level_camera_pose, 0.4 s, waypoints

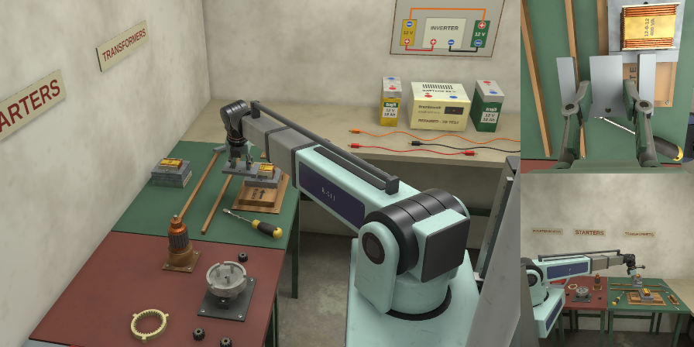R -85 759 1316, 1 95 32, 98 5 -19, 38. Base. Camera 890, -2 51 86, 100 3 0
R479690579501595532598505481038 B500500500

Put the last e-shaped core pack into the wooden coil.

R492701575506594534598500480028
